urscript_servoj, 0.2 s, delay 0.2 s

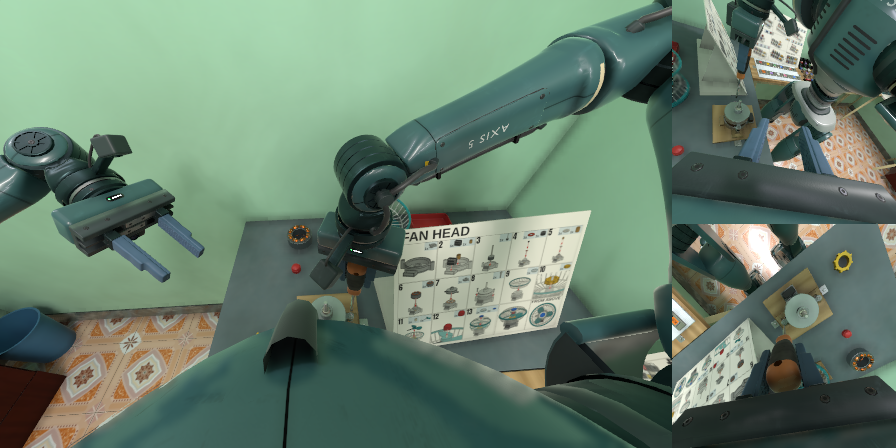R joints 116 27 -111 131 -77 69 124, 291 -72 1026, 0 0 -100, 45 89 0, 33. L joints 63 65 -59 109 143 -93 -65, 308 181 1107, -55 -68 -48, -83 50 24, 42. Torso joints 444. Base. Head -8 48. Camera 107 -11 1370, 66 -9 -74, -14 -99 0
servoj([2.0202, 0.4726, -1.9304, 2.2882, -1.3482, 1.2119, 2.1716]) # right
rq_move(180) # right
servoj([1.0919, 1.1297, -1.0247, 1.9111, 2.4911, -1.6193, -1.1308]) # left
rq_move(157) # left
set_torso([0.444])
set_base([0.000, 0.000, 0.0000])
set_head([-0.1413, 0.8362])

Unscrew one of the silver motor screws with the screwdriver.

servoj([2.0162, 0.4607, -1.9585, 2.2916, -1.3716, 1.1862, 2.1815]) # right
rq_move(255) # right
servoj([1.0902, 1.1300, -1.0254, 1.9109, 2.4899, -1.6186, -1.1329]) # left
set_base([0.000, 0.000, -0.0001])
